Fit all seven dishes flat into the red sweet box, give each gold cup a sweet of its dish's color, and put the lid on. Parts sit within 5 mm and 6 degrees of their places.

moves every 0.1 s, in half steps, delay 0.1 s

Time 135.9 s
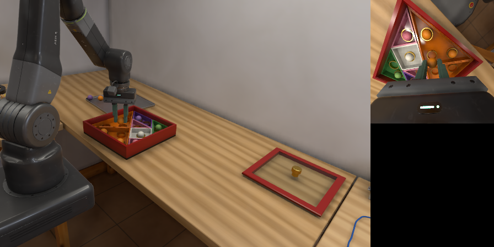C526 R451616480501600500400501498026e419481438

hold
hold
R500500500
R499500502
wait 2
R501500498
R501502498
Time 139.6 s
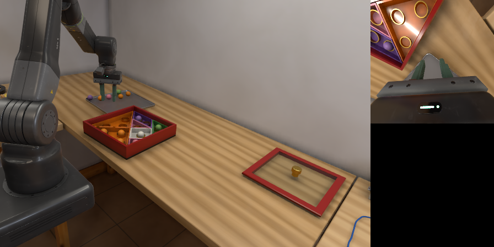C526 R427614529500600499400500498038e409492464

R441498607
R444500606
R447508601500500500500
R450516592
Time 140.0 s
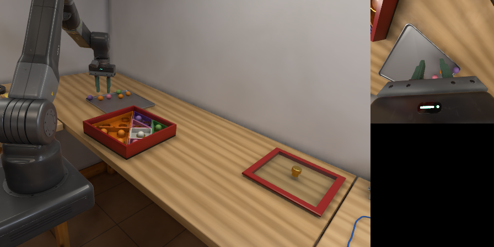C526 R414614554500600499400500498038e403503478

R462530568
R475538544
R487534520
R497524505
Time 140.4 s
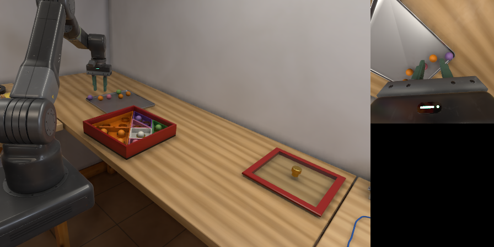C526 R406620570500600499400500498038e399517490

R501510498
hold
R499498497
hold
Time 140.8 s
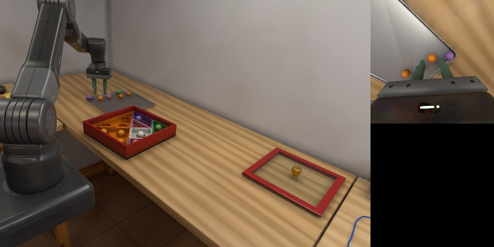C526 R405624571500600499400500498038e398519491

hold
hold
R500498496
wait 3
R502504497
R502514497
R501522498503500499500
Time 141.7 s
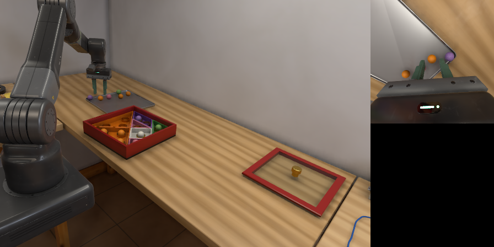C526 R406625571500600499400500498038e398519491

R501526498
R499520497
R501514498
hold
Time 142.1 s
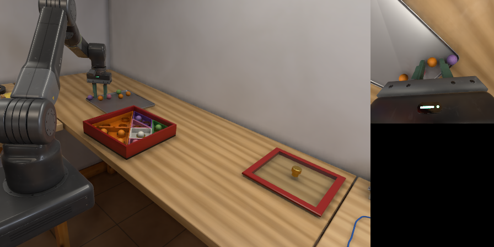C526 R406630571500600500400500498038e398521493

hold
R499498497500500500486
hold
hold
hold
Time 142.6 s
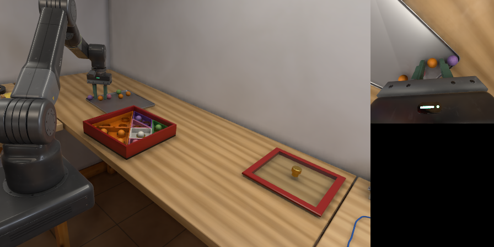C526 R406631571500600500400500498032e398521493

hold
hold
R499486497
R499470497
R502444497500498500500
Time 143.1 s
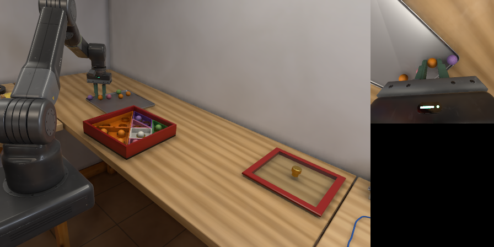C526 R406629571500600500400500498026e398521493

R507424488500494500500
R529424461500480500500
R550436434500464500500
R566460416500452500500
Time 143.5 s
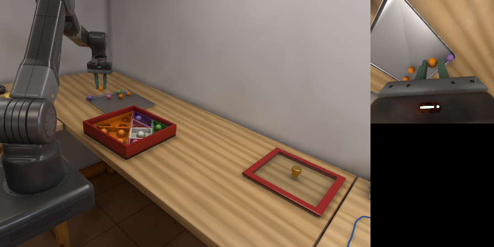C526 R410614566500600500401500487026e400512486

R571484408500444500500
R573496404500442500500
R573498404498440499500
R572498403498440499500
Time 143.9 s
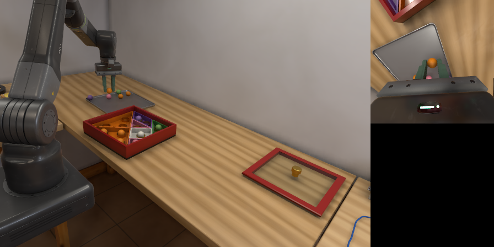C526 R425611545500600501415500448026e408499473

R571498405500442500500
R571498408500448500500
R568502413498456499500
R555508426498472499500
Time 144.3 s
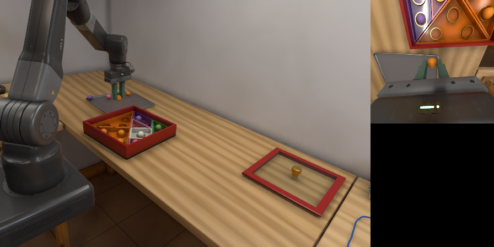C526 R440611525499600500444500417026e415491462

R542514444500486500500
R527516465
R513516482499500497500
R503510492
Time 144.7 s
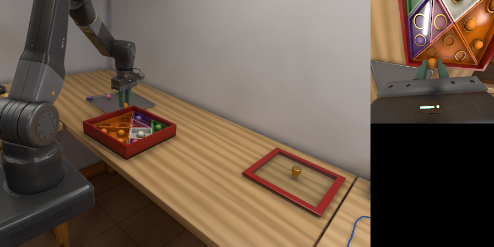C526 R448614514499600500452500412026e419489457

R499502497
hold
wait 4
R501508498
R501520498
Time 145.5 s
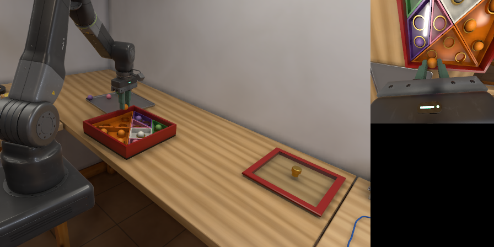C526 R448616514500600500452500412026e419489458

R501532498
R501540498502500501500
R501538498
R501532498
